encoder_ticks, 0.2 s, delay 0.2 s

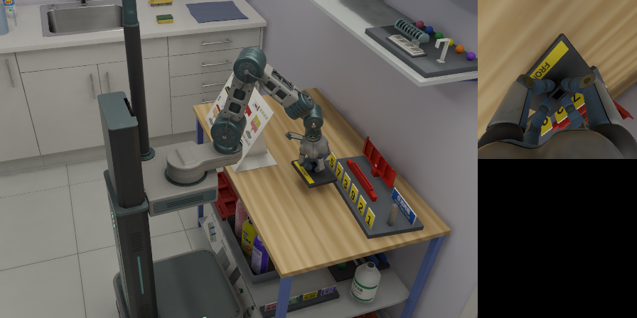R joints -1 36 6 129 -18 36 -22, 543 -110 934, 25 13 -96, 97 -4 25, 20, tips 0 -20 156, 22 0 158, 0 19 157, -22 0 158. Torso joints 592. Base. Camera -338 -1370 2093, 32 73 -61, 93 -38 4
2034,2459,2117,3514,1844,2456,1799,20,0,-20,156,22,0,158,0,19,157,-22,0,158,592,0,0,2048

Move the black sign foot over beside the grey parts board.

2136,2482,2181,3522,1838,2420,1671,5,0,13,133,-27,0,115,0,-27,117,28,0,115,593,0,0,2048
